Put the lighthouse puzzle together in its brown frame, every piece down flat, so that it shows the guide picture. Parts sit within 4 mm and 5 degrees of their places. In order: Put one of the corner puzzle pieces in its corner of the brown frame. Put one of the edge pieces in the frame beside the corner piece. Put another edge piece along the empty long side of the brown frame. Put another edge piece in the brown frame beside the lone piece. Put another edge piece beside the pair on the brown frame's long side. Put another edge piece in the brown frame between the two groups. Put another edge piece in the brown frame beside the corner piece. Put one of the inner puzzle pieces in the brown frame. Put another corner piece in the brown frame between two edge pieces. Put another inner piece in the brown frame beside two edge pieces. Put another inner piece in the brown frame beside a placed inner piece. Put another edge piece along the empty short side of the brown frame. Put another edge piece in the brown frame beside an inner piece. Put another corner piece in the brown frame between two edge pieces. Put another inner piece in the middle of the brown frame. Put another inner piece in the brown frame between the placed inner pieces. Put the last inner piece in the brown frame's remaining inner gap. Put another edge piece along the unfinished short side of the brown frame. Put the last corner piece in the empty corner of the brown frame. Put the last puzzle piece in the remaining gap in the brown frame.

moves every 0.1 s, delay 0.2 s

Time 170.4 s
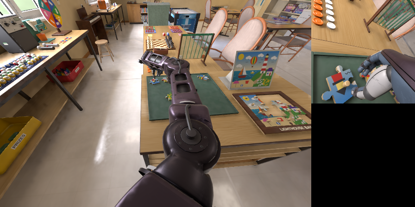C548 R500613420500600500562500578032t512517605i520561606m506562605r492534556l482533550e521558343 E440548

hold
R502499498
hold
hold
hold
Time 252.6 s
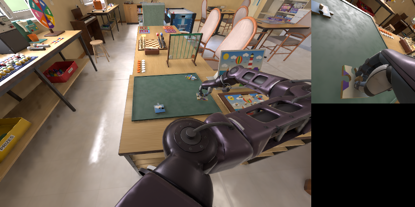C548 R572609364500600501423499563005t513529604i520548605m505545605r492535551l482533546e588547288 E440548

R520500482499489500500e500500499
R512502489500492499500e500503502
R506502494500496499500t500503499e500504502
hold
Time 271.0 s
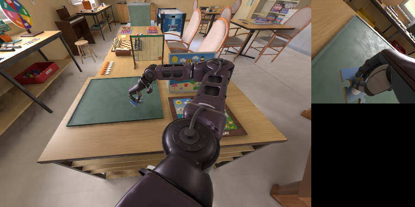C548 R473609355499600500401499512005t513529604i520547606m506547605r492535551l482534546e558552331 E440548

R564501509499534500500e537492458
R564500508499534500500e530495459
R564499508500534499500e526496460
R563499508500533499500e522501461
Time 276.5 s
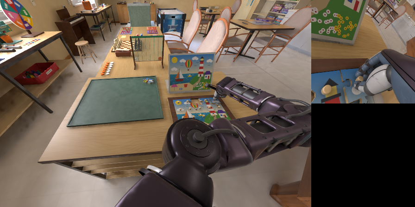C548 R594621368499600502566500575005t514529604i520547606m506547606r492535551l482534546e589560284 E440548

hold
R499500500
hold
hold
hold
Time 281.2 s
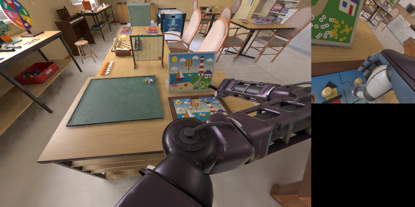C548 R594618368498599511568493573031t512518605i520561606m505561605r492534553l482533548e589545286 E440548

R453487484499494499500r500500501l501500501
R436491480499492500500
R429494482498492500500
R426497486498491499500
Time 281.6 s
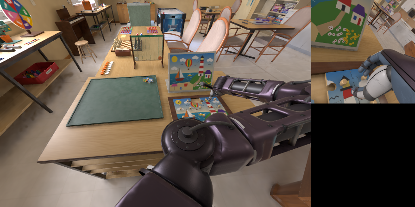C548 R581612363499599510564493576031t512518605i520561606m505562605r492534555l482533550e589541283 E440548

R429498492498491499500e488496536
R431498497499491499500e481486546
R434499503498490500500e472482553
R437500509498490500500e466484554
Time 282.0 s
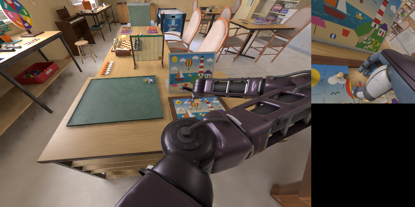C548 R552611358499600508554493584031t512518605i519561606m505562605r492534555l482532550e586540291 E440548

R441500514498491500500e463489551
R443500519499491500500e463498546
R446500526499491499500e464504541
R451500531499491499500
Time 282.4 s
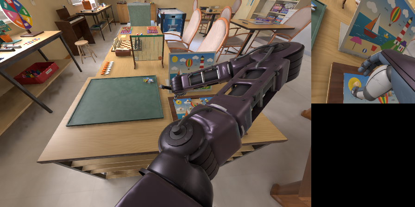C548 R527611362499600506543495590031t512518605i519561606m505562605r492534555l482532550e574534312 E440548

R454500537498491500500
R457499543499490500500
R460499550499490500500
R463499556500490500500
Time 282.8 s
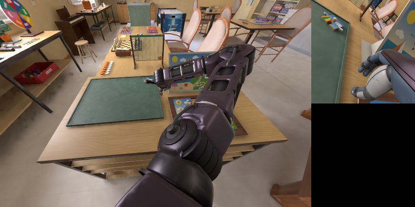C548 R507611376500600503531498595031t512518605i519561606m505562605r492534555l482532550e560540327 E440548

R467499562500491500500
R470499567500491500500
R475500566500492500500
R480500560501493500500
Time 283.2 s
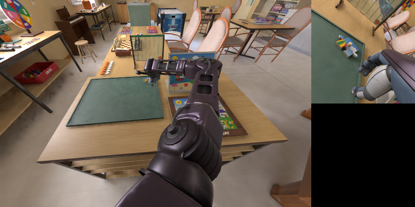C548 R492611400500600500518500598031t512518605i519561606m505562605r492534555l482532550e547554337 E440548

R487501546502494500500
R492501531502496499500
R498500516
R500498506
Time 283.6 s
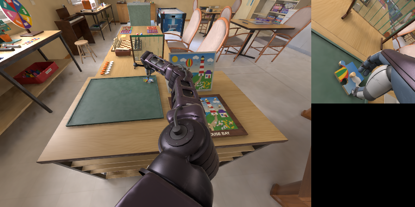C548 R485612421499600498508502600031t512518605i519561606m505562605r492534555l482532550e525566342 E440548

hold
hold
hold
hold
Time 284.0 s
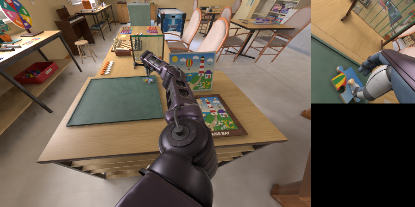C548 R484613424500600499507501600031t512518605i519561606m505562605r492534555l482532550e518567343 E440548

hold
R502498498
hold
hold
hold
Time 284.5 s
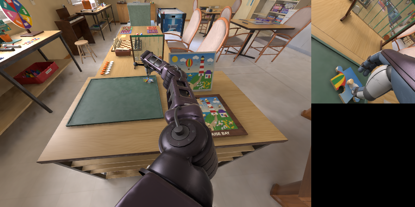C548 R485612424500600500507500600031t512518605i519561606m505562605r492534555l482532550e519567343 E440548

R498505499t500505500i500494500m500495500
R497512499
R497516500t500505500i500493500m501495500
R498516500t500505500i500493500m501495500
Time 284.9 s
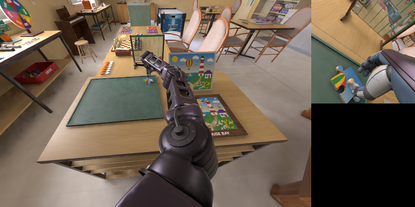C548 R484614424500600500507500600026t513520605i520558606m505559605r492534555l482532550e519567343 E440548

R499513499t500504500i500493500m500495500
R501509498t500504500i500493500m500494500
Rt500505500i500493500m500494500
Rt500505500i500493499m500494500
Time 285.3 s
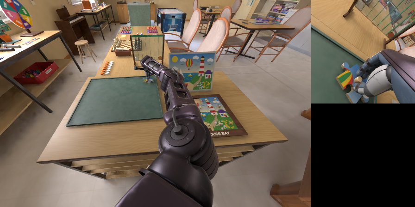C548 R484620424500600500507500600013t513525605i520550606m505553606r492534555l482532550e516570342 E440548

Rt500505500m500494500
Rt500503499m500498499
Rt501506498i499497499m500498498r500500499l500501499
Rr500500498l500500498
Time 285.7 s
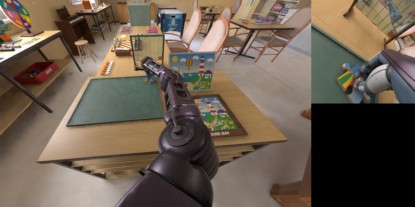C548 R484621424500600500507500600005t512528605i520544606m506548606r492534555l482532550e516570342 E440548

hold
Rr500500498l500500498
hold
R499499498
Rr500501499l500501499
hold
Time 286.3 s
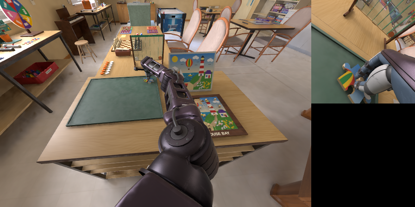C548 R484621424500600500507500600004t513529605i520544606m506548605r492534552l482533547e516570342 E440548

hold
R500493499
R500486497500499500500
R500480489500496500500
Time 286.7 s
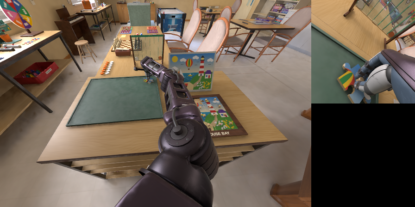C548 R484621424500600500507500600004t513529605i520544606m506548605r492535551l482534546e516570342 E440548

R501477478500493500500e536485499
R504480462501487500500
R507486447500481500500
R512492438499477500500
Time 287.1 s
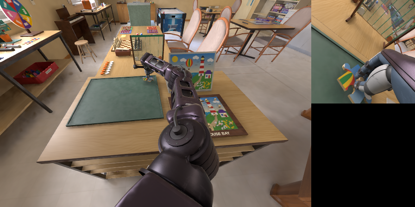C548 R484613419500600500500500600004t513529605i520544606m506548605r492535551l482534546e524567342 E440548

R517494435499476500500
R524497434498475500500
R529499436498475500500
R532500443498476501500
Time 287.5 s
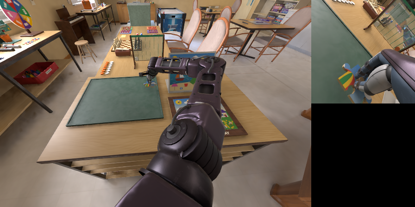C548 R489610394501600502469498595004t513529605i520544606m506548605r492535551l482534546e549552336 E440548

R533501451498479501500e527463468
R527502464498484500500
R519503476499489500500
R509503487
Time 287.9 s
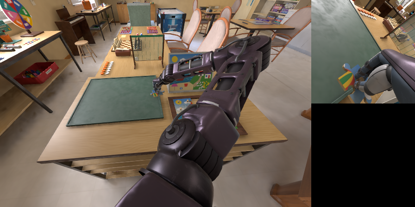C548 R502610373500600501441499581004t513529605i520544606m506548605r492535551l482534546e563533323 E440548

R503502494499498500500
hold
hold
hold
